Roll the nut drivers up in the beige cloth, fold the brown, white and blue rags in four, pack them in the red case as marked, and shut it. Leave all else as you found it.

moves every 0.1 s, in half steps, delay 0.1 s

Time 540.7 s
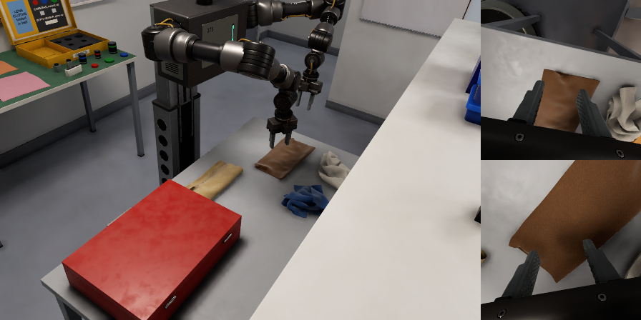C537 R553714560502600505591496541059e518609519 L582699616492599488583500445044e607604675

R525522526496470501500
R524522525496470501505
R520522523497470500500e514528532
R517522520497470500500e511536524
R512522513494470499500e508538521
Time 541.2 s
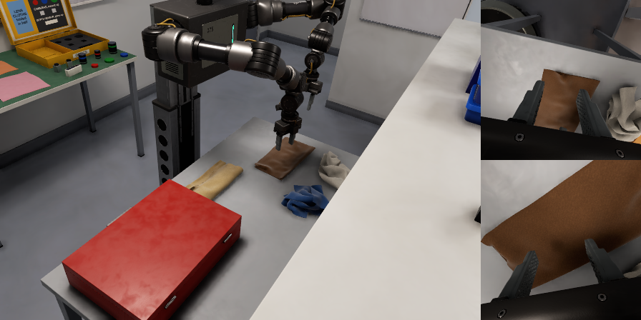C537 R560719567500600502577498564064e524613530 L582699616492599488583500445044e607604675

R510522510494470499500e507536520
R506526508497478500500e505536514
R505526506500488500503e500532507
R502530506500494500500e499540506
R504530505500494500500
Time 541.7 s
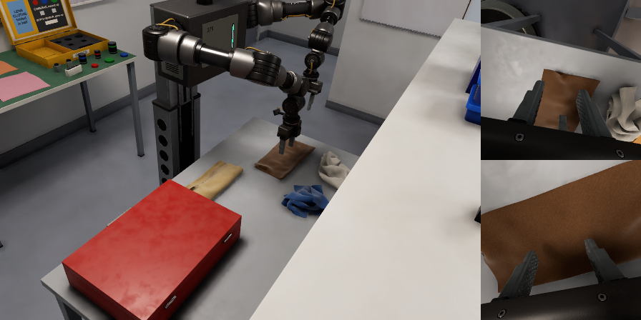C537 R562725569500600500562500579064e525622534 L582699616492599488583500445044e607604675

R502532503500494500500
R502530503500494500500e499530508
R501524502499494498500e497530502
R500516503e494522499
R500508500502498499500
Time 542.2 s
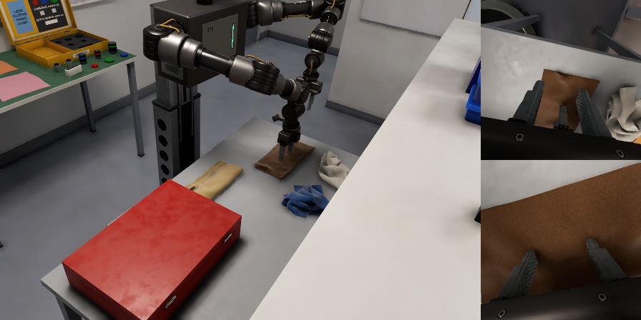C537 R563733571500600500557500582067e525631536 L582699616492599488583500445044e607604675

hold
R500500500500498500500
R500500500
hold
hold
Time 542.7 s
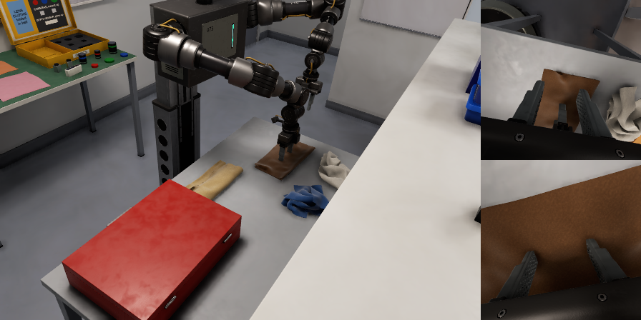C537 R563734571500600500556500583067e524632536 L582699616492599488583500445044e607604675

R500502500
R500504500
R500506500
R500504500500500500493
R500504500
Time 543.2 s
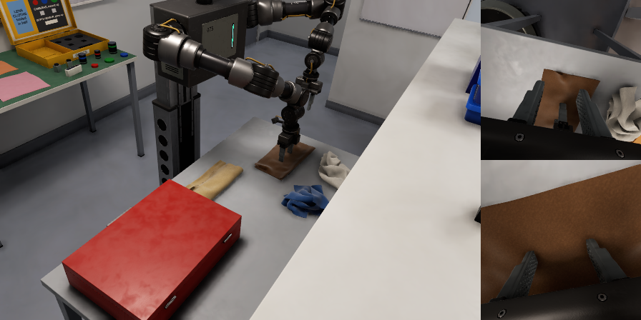C537 R563735571500600500556500583067e524633536 L582699616492599488583500445044e607604675

R497504500
R497506500
R499506498500500500493
hold
hold
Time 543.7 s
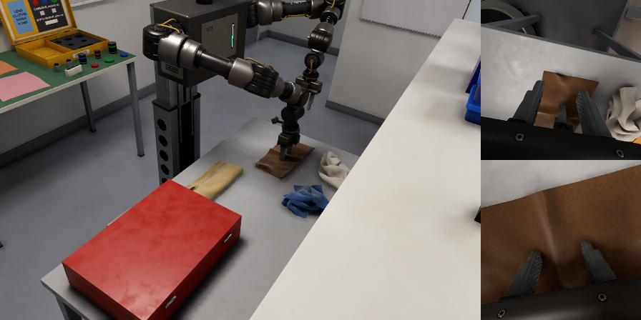C537 R563735571500600500556500583053e524633536 L582699616492599488583500445044e607604675

hold
R499504498500500500493
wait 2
R500506500
R500506500500500500494
hold
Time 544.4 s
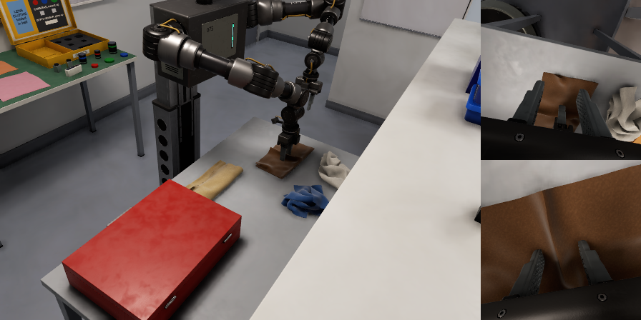C537 R563735571500600500556500583047e524633536 L582699616492599488583500445044e607604675

R497504500
hold
R499506498500500500494
hold
hold
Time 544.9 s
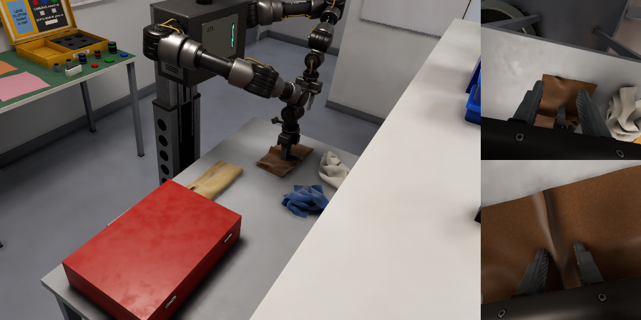C537 R563735571501600500556500583035e524633536 L582699616492599488583500445044e607604675

hold
R500504500500500500494
hold
R500506500
hold
R497506500500500500493
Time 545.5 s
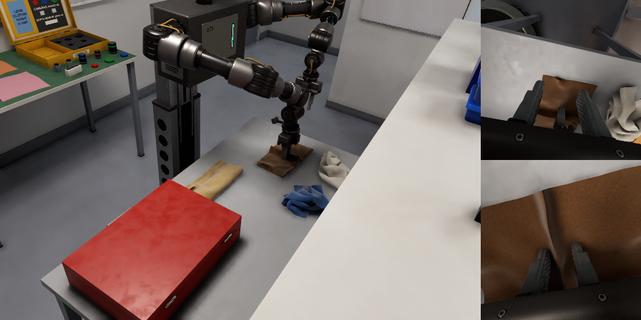C537 R563735571501600500556500583030e524633536 L582699616492599488583500445044e607604675

hold
R499504498
hold
R499506498500502500494
hold
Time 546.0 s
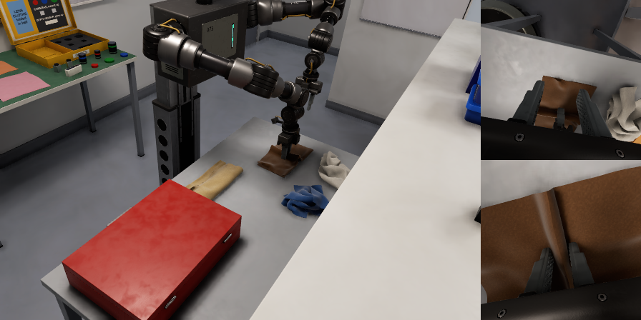C537 R563735571501600500556500583023e524633536 L582699616492599488583500445044e607604675

hold
hold
R499506498500500500493
hold
R500504500
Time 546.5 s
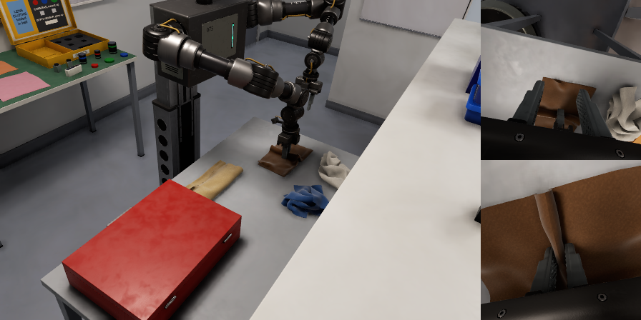C537 R563735571501600500556500583013e524633536 L582699616492599488583500445044e607604675

hold
R500506500500500500494
hold
hold
hold
R500504500500500500495
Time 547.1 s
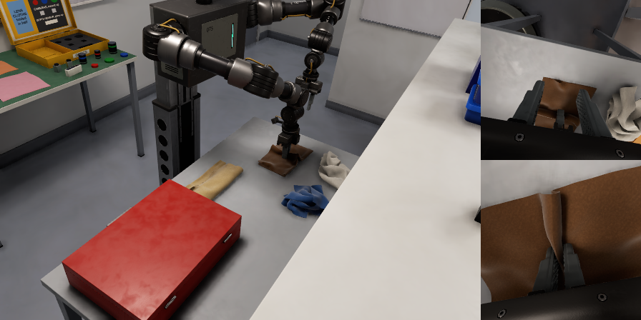C537 R563735570501600500556500583010e524633536 L582699616492599488583500445044e607604675

hold
R498506501
hold
hold
R500504500501500502490
hold
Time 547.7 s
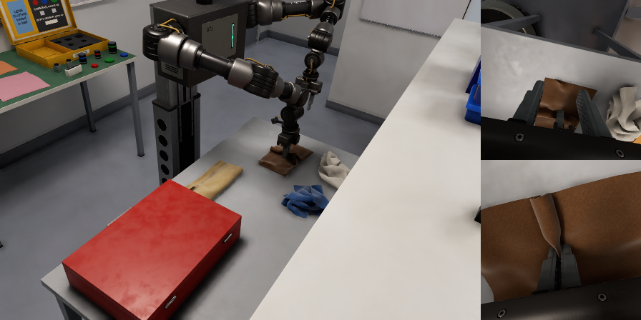C537 R563735570501600500556500583004e524633536 L582699616492599488583500445044e607604675

hold
hold
R500488500
R498476501
R500462500
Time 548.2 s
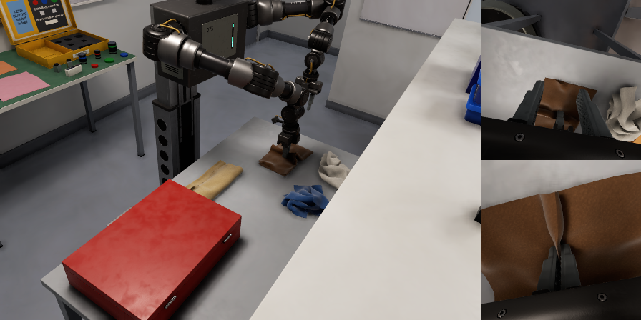C537 R563734571500600500556500583003e524633536 L582699616492599488583500445044e607604675

R498452501
R498446501
R498446501498498501500
R499446498498496501500
R500444497500496500500
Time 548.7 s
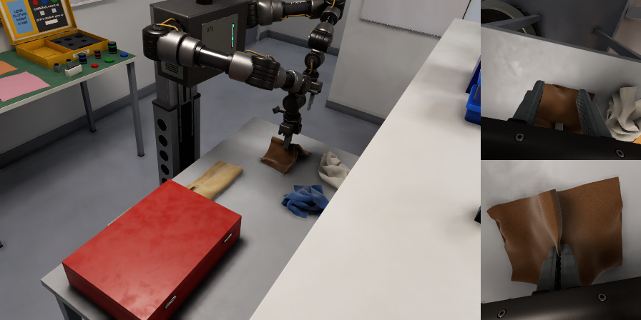C537 R562722571500600500555500583003e525624533 L582699616492599488583500445044e607604675

R498442494500494500500
R496442491501494502500
R494444489501494502500
R496448488500494500500
R495458486500494500500
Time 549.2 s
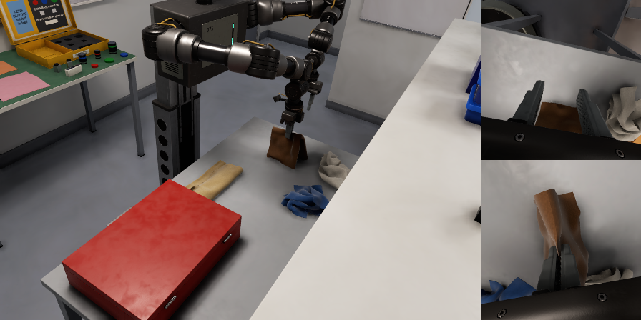C537 R562707569500600500551500586003e524614529 L582699616492599488583500445044e607604675

R494468485500492500500
R493478480500484500500
R490486477500476500500
R489490468500474500500
R486490461500474500500e483476470
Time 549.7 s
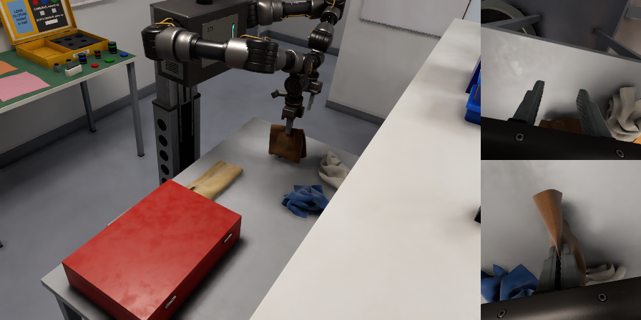C537 R560700564501600500539500592003e521607525 L582699616492599488583500445044e607604675

R482490453501472502500
R480490447500472500500
R480492443500472500500
R480494443500472500500
R480494443498472501500
